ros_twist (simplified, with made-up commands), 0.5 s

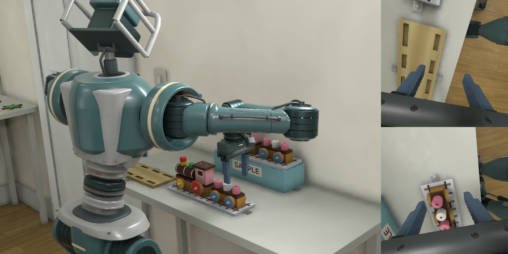R 311 -206 129, 1 0 -100, -100 10 -1, 70. L 289 232 112, 0 0 -100, -100 10 0, 70. Base. Camera -914 -1175 762, 70 66 -29, 67 -74 -6

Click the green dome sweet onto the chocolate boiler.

right_twist: {linear: {x: -0.047, y: -0.217, z: -0.025}, angular: {x: -0.01, y: 0.01, z: 0.00}}
right_gripper: {position: 0.070}
left_twist: {linear: {x: 0.000, y: 0.000, z: 0.000}, angular: {x: 0.00, y: 0.00, z: 0.00}}
left_gripper: {position: 0.070}
cmd_vel: {linear: {x: 0.000, y: 0.000}, angular: {z: 0.000}}
